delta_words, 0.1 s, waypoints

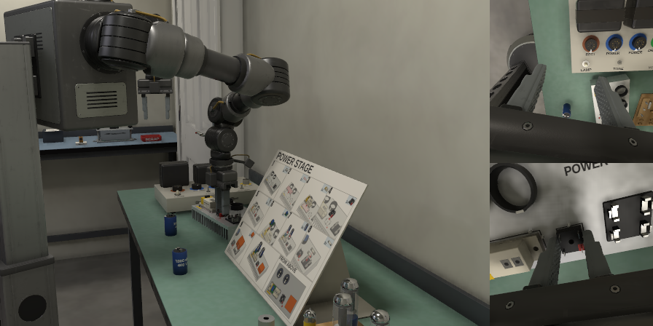R -69 429 1475, 0 100 0, 48 0 -88, 28. L -294 178 1730, 0 100 0, 100 0 9, 60. Base. Camera 490, 0 19 98, 100 1 0

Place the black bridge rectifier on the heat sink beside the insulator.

R down 1 ccw 1 open 11 L right 0 tipaway 0 B500500500
